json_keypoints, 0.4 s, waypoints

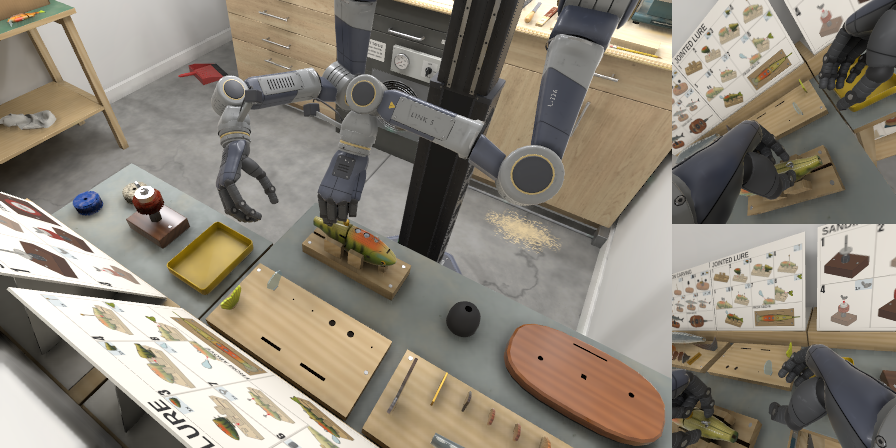R 482 -181 986, 0 75 -67, 100 0 0, 38, tips 15 20 124, 21 73 125, 4 73 125, -13 74 121, -28 76 110. L 413 -61 970, 0 0 -100, -99 -16 0, 6, tips 15 -32 124, 16 -62 126, 7 -43 74, -10 -40 66, -21 -39 60. Base. Camera 878 237 1569, -56 -35 -75, -55 84 2
{"right": {"points": [481.5, -270.9, 1066.1, 452.6, -181.4, 986.1, 510.8, -181.5, 986.2], "thumb": [14.8, 20.1, 124.2], "index": [21.3, 73.0, 125.5], "middle": [4.1, 73.4, 125.2], "ring": [-12.6, 73.7, 121.5], "little": [-28.0, 75.8, 109.7]}, "left": {"points": [412.4, -61.5, 1090.0, 400.0, -63.4, 970.0, 425.4, -59.2, 970.1], "thumb": [15.3, -31.7, 124.1], "index": [15.5, -61.8, 125.5], "middle": [6.6, -43.2, 73.6], "ring": [-9.7, -40.2, 65.9], "little": [-21.0, -39.4, 59.7]}, "base": [0.0, 0.0, 0.000]}

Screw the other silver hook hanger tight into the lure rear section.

{"right": {"points": [481.6, -270.5, 1066.2, 452.6, -181.1, 986.1, 511.0, -181.2, 986.1], "thumb": [14.8, 19.6, 124.2], "middle": [3.8, 73.4, 125.3], "ring": [-12.4, 72.9, 121.4], "little": [-27.9, 75.9, 109.7]}, "left": {"points": [412.4, -61.3, 1090.3, 402.6, -62.3, 970.3, 422.5, -59.8, 970.3], "thumb": [15.3, -37.3, 124.1], "index": [16.5, -54.4, 125.7], "middle": [6.5, -43.3, 73.1], "ring": [-9.9, -40.3, 65.5], "little": [-20.8, -39.5, 59.8]}, "base": [-0.2, -0.2, 0.000]}
